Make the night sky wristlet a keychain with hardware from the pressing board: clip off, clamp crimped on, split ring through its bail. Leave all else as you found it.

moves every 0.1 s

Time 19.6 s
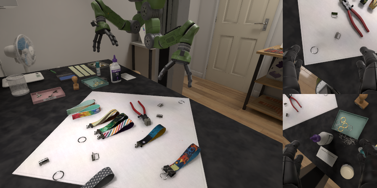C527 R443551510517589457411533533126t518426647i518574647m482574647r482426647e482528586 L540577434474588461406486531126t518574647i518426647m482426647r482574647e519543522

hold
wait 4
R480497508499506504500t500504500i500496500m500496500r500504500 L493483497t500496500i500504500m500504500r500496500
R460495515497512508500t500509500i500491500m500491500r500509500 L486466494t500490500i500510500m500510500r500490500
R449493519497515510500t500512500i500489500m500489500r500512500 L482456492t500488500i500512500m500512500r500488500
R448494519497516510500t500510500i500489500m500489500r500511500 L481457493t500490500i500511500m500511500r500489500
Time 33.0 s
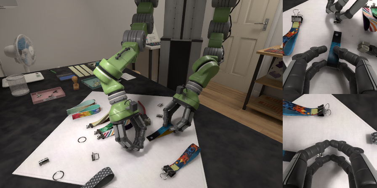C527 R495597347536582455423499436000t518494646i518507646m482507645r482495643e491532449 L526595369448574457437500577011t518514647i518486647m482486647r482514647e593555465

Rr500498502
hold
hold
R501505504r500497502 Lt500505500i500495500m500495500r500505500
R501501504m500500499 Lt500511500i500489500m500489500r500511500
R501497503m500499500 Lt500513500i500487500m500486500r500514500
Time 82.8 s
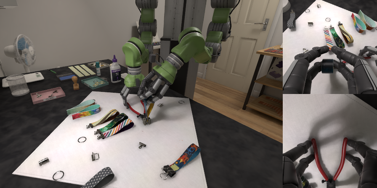C527 R493599419502600497595499532078t518453647i518546647m482545647r482455647e505556494 L502571382437574479468500595003t518510647i518491646m482491647r482510647e584547456

R500501503t500498500i500502500m500502500r500499500
R500500503t500498500i500503500m500502500r500498500
R500502503t500491500i500509500m500510500r500489500
R501504502i500511500m500510500
Rt500495499i500512499m500508499
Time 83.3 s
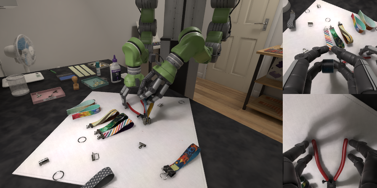C527 R492599420502600497595500532090t518445647i518551647m482553647r482447647e505556495 L502571382437574479468500595003t518510647i518491646m482491647r482510647e584547457

R501504502t500507499i500499500m500498499r500503499
Rt500514499i500489500m500490499r500511499
Rt500516500i500487500m500489500r500512500
Rt500511500i500487500m500488500r500513500
Rt500494500i500487500m500488500r500513500
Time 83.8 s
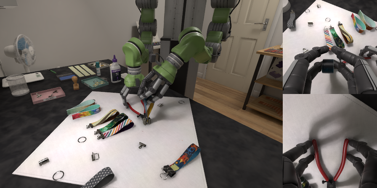C527 R492599420501600497595500532078t518455647i518549646m482546647r482456646e505556495 L502571382437574479468500595003t518510647i518491646m482491647r482510647e584547457

Ri500498501m500499500r500503500
Rt500504500i500485500m500487499r500513499
Rt500518499i500471497m500472496r500528495
Rt500526497i500460492m500461491r500539490
hold
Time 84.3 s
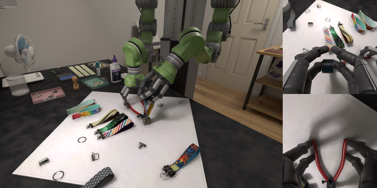C527 R492599420502600497595499532075t518455647i518545646m482544647r482457646e505556495 L502571382437574479468500595003t518510647i518491646m482491647r482510647e584547456

hold
Ri500467493m500466492
Ri500471494m500469492r500537490
hold
hold
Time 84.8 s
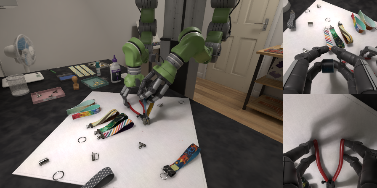C527 R492599420501600497595500532064t518458646i518538645m482538646r482460646e505556495 L502571382437574479468500595003t518510647i518491646m482491647r482510647e584547456

hold
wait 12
R501503500t500509499i500486498m500484497r500519497
R501502498t500499500i500499500m500499500r500500501
R501501497i500501500m500501500r500499500
R500500497t500498500i500501500m500501500r500499500
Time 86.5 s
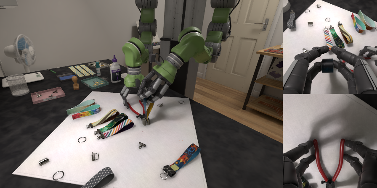C527 R492599419501600497595500532068t518457646i518540645m482540646r482458646e505556494 L502571382437574479468500595003t518510647i518491646m482491647r482510647e584547456

R500500498t500498500i500501500m500502500r500499500
Rt500498500i500502500m500502500r500498500
Rt500495500i500507501m500507500r500495500
R501498501t500495500i500508501r500495500
R501489501t500497500i500508501m500505500
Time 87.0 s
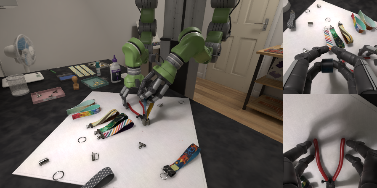C527 R492599418501600497595500532075t518453646i518544646m482544646r482454646e505556494 L502571382437574479468500595003t518510647i518491646m482491647r482510647e584547457

R501480501t500501500i500504500r500499500 Lt500503500i500497500m500497500r500502500
R500474501i500499500 Lt500508500i500492500m500491500r500508500
R500476501500501500500t500504500i500497500m500497500r500503500 Lt500513500i500486500m500486500r500513500
R497484499500509500500t500509500i500491500m500491500r500509500 Lt500515500i500484500m500484500r500516500
R494494498501517500500t500512500i500487500m500487500r500512500
